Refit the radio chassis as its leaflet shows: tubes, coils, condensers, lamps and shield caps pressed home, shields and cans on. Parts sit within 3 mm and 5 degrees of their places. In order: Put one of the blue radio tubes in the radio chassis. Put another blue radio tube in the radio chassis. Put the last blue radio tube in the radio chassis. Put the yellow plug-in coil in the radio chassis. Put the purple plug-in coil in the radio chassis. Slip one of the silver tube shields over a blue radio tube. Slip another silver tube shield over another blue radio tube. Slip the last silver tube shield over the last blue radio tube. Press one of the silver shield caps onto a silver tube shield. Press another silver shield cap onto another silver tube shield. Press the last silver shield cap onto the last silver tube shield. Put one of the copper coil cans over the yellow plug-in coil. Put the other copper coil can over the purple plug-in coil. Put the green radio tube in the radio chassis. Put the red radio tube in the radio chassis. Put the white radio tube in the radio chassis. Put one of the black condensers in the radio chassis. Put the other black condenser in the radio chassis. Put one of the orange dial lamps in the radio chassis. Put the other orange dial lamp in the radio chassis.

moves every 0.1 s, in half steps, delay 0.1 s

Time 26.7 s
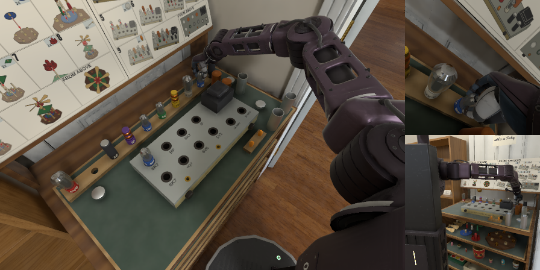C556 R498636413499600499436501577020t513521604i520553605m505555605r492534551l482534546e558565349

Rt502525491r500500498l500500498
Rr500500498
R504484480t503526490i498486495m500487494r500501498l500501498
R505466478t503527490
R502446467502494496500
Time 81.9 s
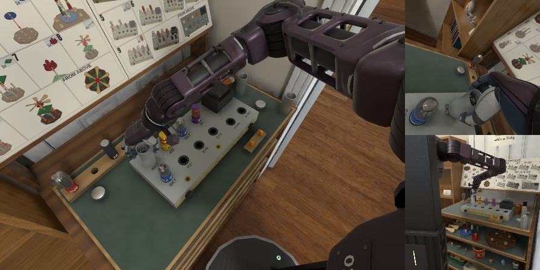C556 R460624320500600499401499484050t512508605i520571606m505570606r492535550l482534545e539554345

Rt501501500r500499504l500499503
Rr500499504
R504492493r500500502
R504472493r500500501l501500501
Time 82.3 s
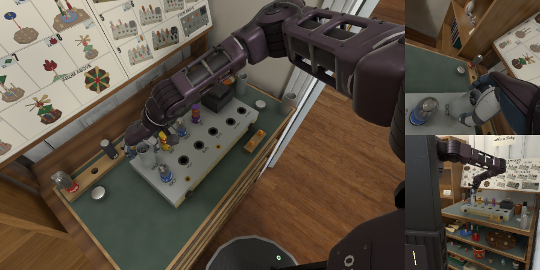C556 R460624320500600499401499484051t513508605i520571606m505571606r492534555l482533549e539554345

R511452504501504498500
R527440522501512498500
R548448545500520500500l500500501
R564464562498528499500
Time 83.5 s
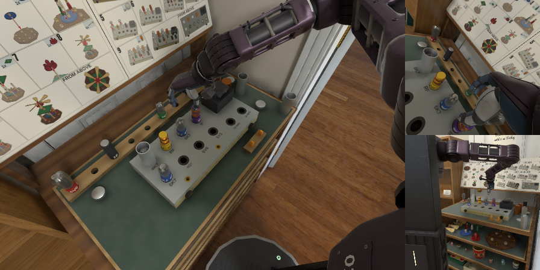C556 R491611354499600499409500541050t513508605i520571606m505571606r492534555l482533550e573538347

R555518553501538498500
R557518554499540497500
R559516555499540497500
R559516555501540498500
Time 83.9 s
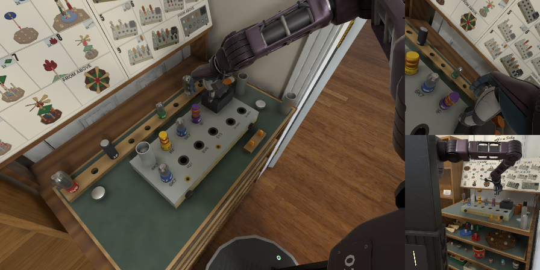C556 R503614367499600499424500565050t513508605i520571606m505571606r492534555l482533550e579535345

R559516555501538498500
R560514558501540498500
R561512559501538498500e513502498
R566512563501538498500e509506500
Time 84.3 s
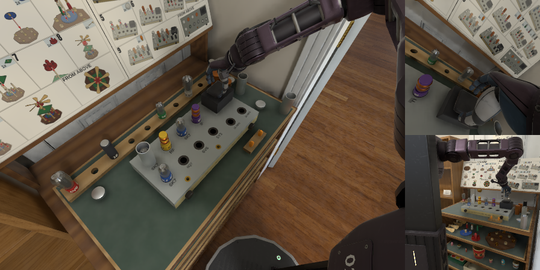C556 R515616380499600500445500584050t513508605i520571606m505571606r492534555l482533550e583533344

R567516564499538497500e500508500
R570520568498538499500
R569528565499534497500
R561532559501528498500
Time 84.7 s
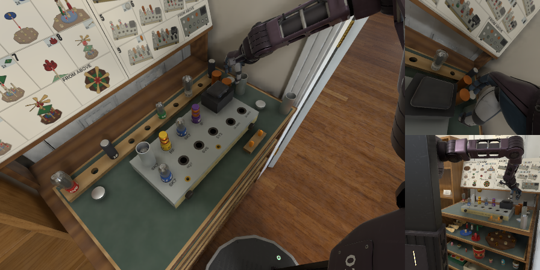C556 R530619395500600499469501595050t513508605i520571606m505571606r492534555l482533550e584533344

R547532544501522498500
R532530529499516497500
R517522511
R506512497
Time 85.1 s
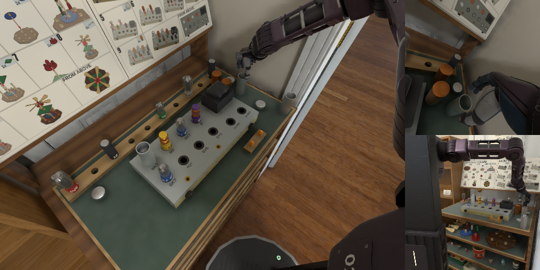C556 R539625406500600499483501599050t513508605i520571606m505571606r492534555l482533550e581535345

hold
hold
R501506487498502499500
R501510487
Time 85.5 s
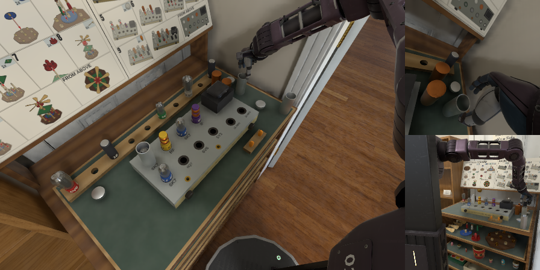C556 R539625406500600500483500599050t513508605i520571606m505571606r492534555l482533550e581535345

R501532487
R499552486
R499558486
R501548487
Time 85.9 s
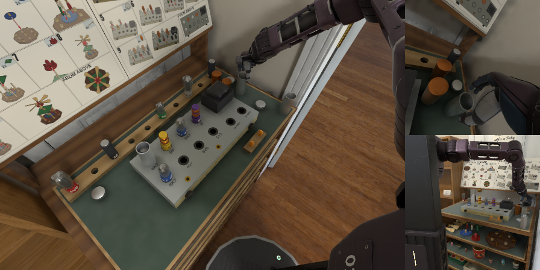C556 R539632406500600499484501599050t513508605i520571606m505571606r492534555l482533550e577539346

R503530486
hold
hold
hold
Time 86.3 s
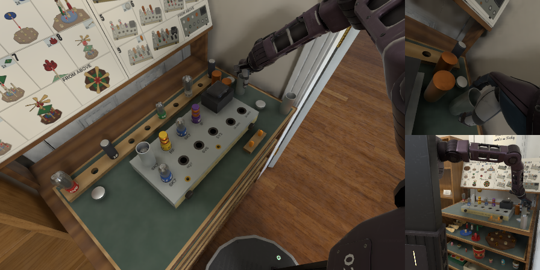C556 R539636406500600499484501599050t513508605i520571606m505571606r492534555l482533550e575541346

hold
hold
R501504487
hold
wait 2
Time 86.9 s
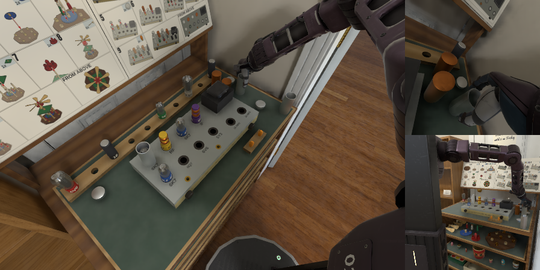C556 R539636407500600499484501599050t513508605i520571606m505571606r492534555l482533550e575541347

Rt500505500i500496500m500495500
R504506484
Rt500505500i500496500m500495500
Rt500504500i500495500m500494500
Rt500504500i500494500m500494500
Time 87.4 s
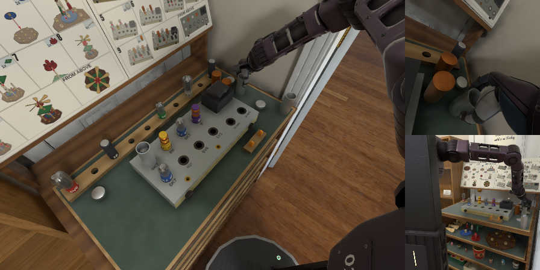C556 R539636407500600499484501599040t513513605i520567606m505565606r492534555l482533550e575541347

Rt500504500i500494500m500494500
Rt500499500i500494500m500499500
Rt500501499i500498499m500498499
Rt500507499i499497499m500496499l500500499
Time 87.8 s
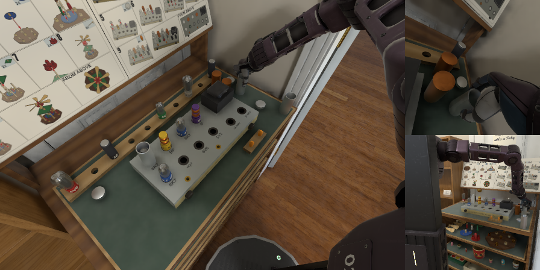C556 R539636407500600499484501599035t513514605i520560606m505561606r492534555l482533550e575541347

Rt501514498i499495499m500494498r500500497l500500498
Rt501512498l501500498
R501506485t500512498l501500498
R501508485t500511498m500494498r500500498l501500498
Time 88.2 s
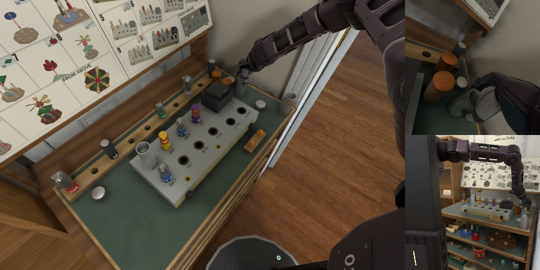C556 R539636407500600499484501599032t513516604i520560606m505560605r492534553l482533548e575541347

Rr500500498
R502498483498498499500r500500498l500500498
R501482482
R495460479498494499500r500500498l500500498
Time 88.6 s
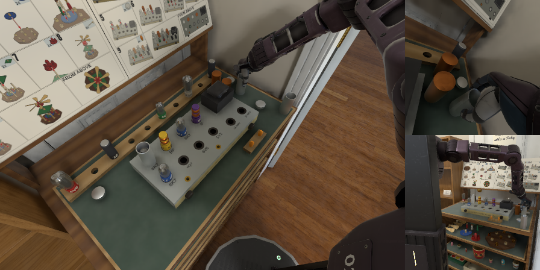C556 R538635406500600499482501598032t513516604i520560606m505560605r492534550l482533546e576540346

R491438475498488499500
R482422467498480499500
R472412460498474499500t501512498r500501499l500501499
R460416448498470499500t501513498i499494499m500493498
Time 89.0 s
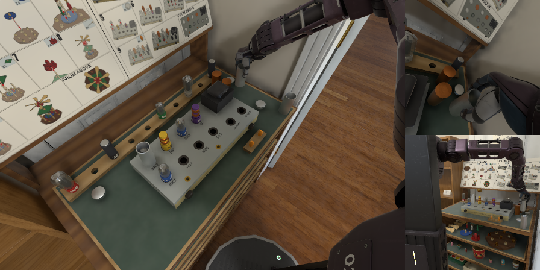C556 R535618403500600500470500595032t513516604i520560606m505560605r492534549l482533544e585532343

R449424440498466499500t501515497i499493498m500492498r500501499l500501499e521488491
R438436434496464498500t501516497l500501499e509500496
R432450428496462500500r499501499
R428464424497460501500
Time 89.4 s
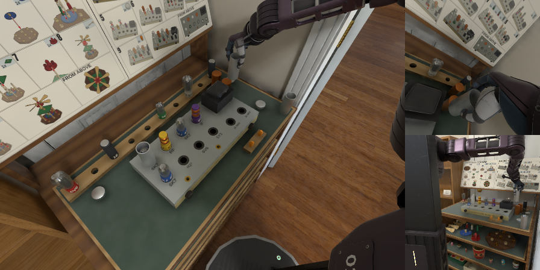C556 R523604392500600500448500585032t513516604i520560605m505560605r492535548l482535543e590529341

R426474423498462499500
R423484421498462499500
R423494419498462499500
R423500416498462499500
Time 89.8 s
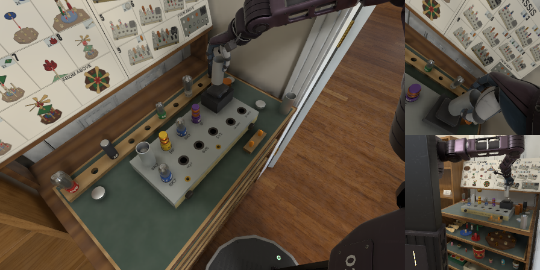C556 R509599377500600500427500568032t513516604i520560605m505560605r491535547l482535543e586531343

R424506415498462499500
R426512411498464499500
R427518408498466499500
R433520411498470499500
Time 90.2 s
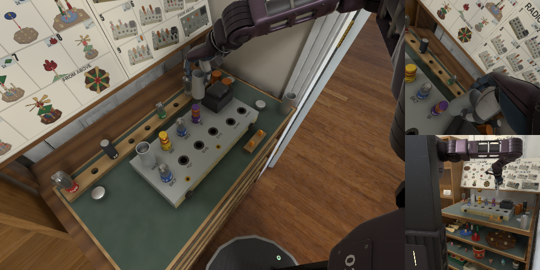C556 R493600361500600500412500548032t513516604i520560605m505560605r491535547l482535543e577535346

R443524421500476500500
R457524433500482500500
R471522450498490499500
R483516465498494499500
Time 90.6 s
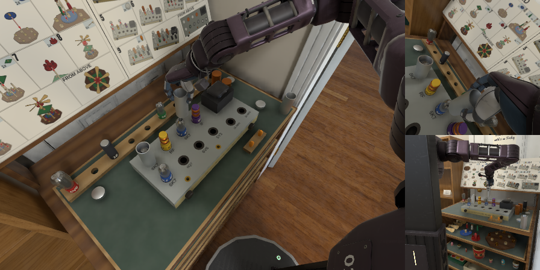C556 R484604349500600500407500536032t513516604i520560605m505560605r491535547l482535543e568540348

hold
hold
hold
hold
hold
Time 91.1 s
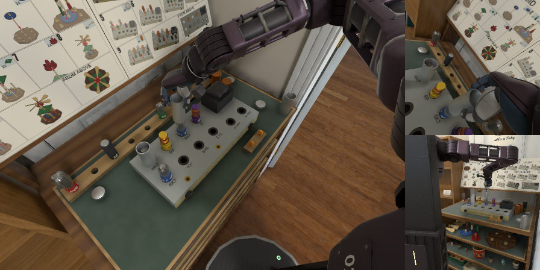C556 R483605347500600500406500535032t513516604i520560605m505560605r491535547l482535543e567541348

R500504491
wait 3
R499506493502500496500
R498508492506500494500
R496508491
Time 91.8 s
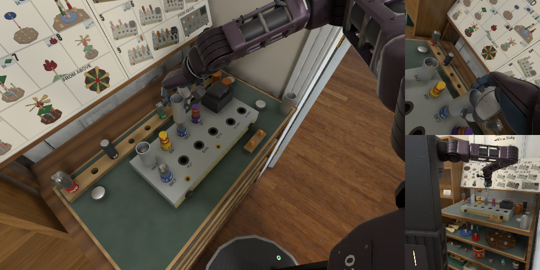C556 R483605347501600502406501535032t513516604i520560605m505560605r491535547l482535543e566541348

R498510492
R499518493
R501528494
R499542493
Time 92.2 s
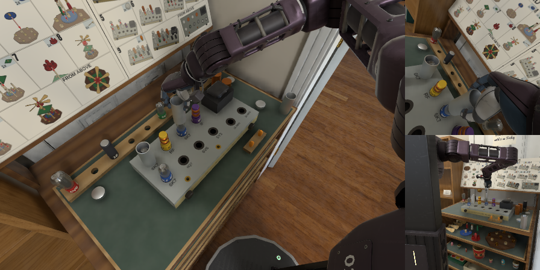C556 R483608347502600502406501535032t513516604i520560605m505560605r491535547l482535543e565542348

R499554493
R500562491
R501560494
R501548494
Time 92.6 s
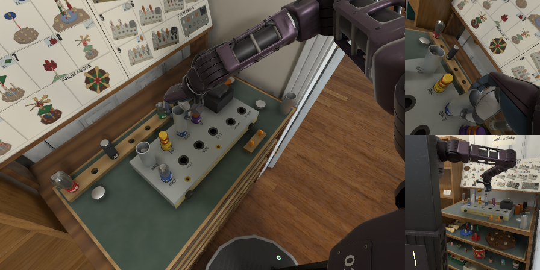C556 R483619347502600502406501535032t513516604i520560605m505560605r491535547l482535543e562546348

R499538493
R499522493
hold
hold
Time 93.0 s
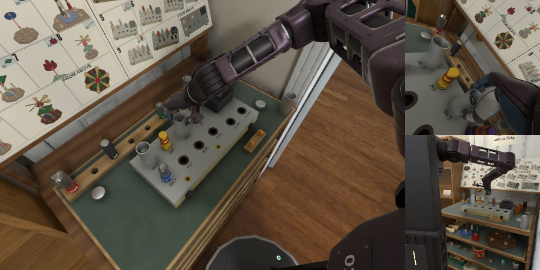C556 R483624347502600502406501535033t513515605i520560605m505561606r491535547l482535543e561548348

Rt501512498i500495499m500494498
Rt500504500i500498500m500498500
Rt500499500i500501500m500501500
Rt500497500i500503500m500503500
R501506494t500495500i500505500m500505500
Rt500492500i500509500m500510500r500500501l500500501
Rt500495500m500508500r500499505l500498505
Rm500504500r500500504l500499503
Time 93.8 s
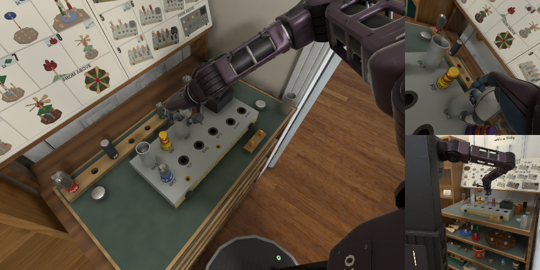C556 R483624347502600502406501535047t513508605i520568605m505569606r491535548l482535544e561548348

Rr500499502
Rr500500502l501499502
Rr500500503l501499503
Rt500501500
R499500493
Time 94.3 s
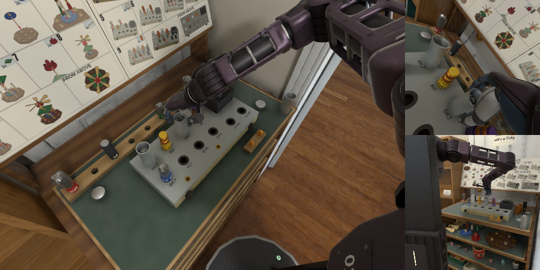C556 R483624347502600502406501535051t513507605i520570605m505571606r491534554l482533549e561548348

R499484493r500500501l500500501
R505464496
R521448507501508498500r500499501
R546444521501516498500
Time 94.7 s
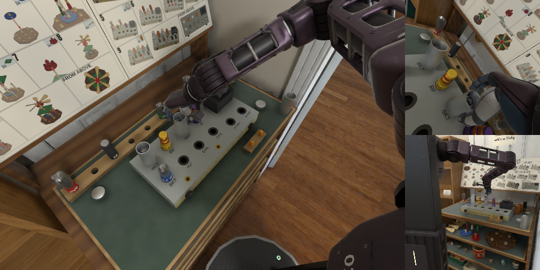C556 R483619347502600503407501535050t513508605i520571605m505571606r491534555l482533550e564545348

R573460529498524499500
R592482532498528499500
R601500533500534500500
R602512531500536500500e571460479
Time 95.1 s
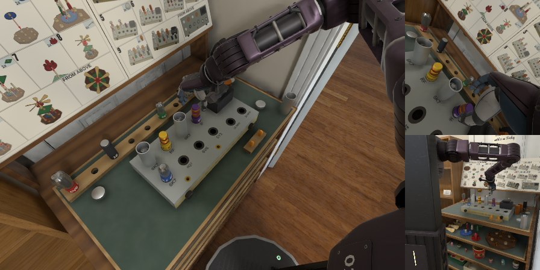C556 R499611355502600502414501552050t513508605i520571605m505571606r491534555l482533550e578535346

R596516528498538499500e563470477
R590518527498538499500
R589518526500538500500
R587518525500538500500
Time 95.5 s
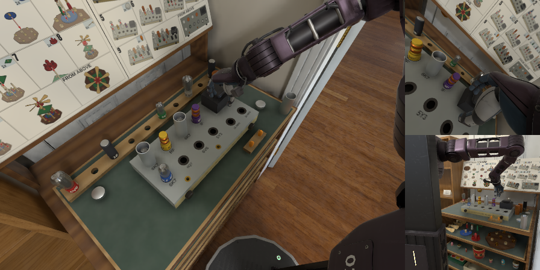C556 R519614362501600501431500573050t513508605i520571605m505571606r491534555l482533550e589529341

R586516522500538500500
R586518522498538499500
R583518523498538499500
R587518525501538498500
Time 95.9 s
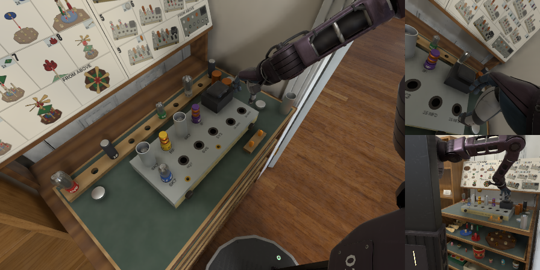C556 R537617367501600500453500588050t513508605i520571605m505571606r491534555l482533550e597526337

R589520524501538498500
R593522526500538500500
R596522528500538500500
R597522526500534500500
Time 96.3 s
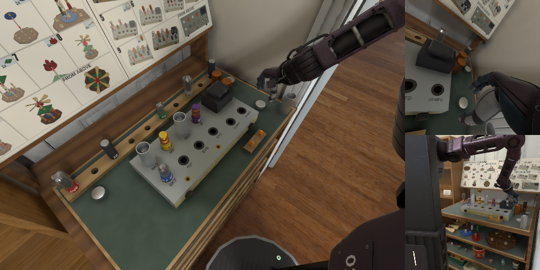C556 R556621374500600500479500598050t513508605i520571605m505571606r491534555l482533550e603524332

R592522523500528500500
R581520522500524500500
R559516514499516497500
R540512506499510497500
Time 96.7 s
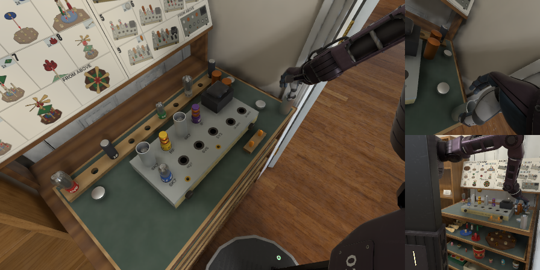C556 R575625379499600500498500600050t513508605i520571605m505571606r491534555l482533550e607524329

R519508499
R505506496500502500500
R498504495
hold
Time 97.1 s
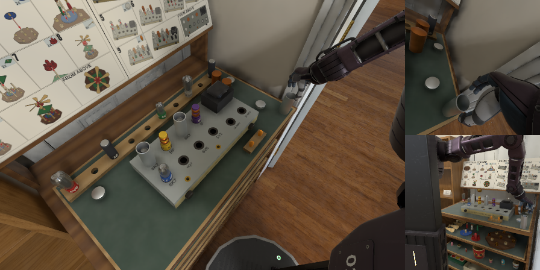C556 R579626380499600500501500600050t513508605i520571605m505571606r491534555l482533550e608525328

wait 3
R494502494
hold
R494502494
hold
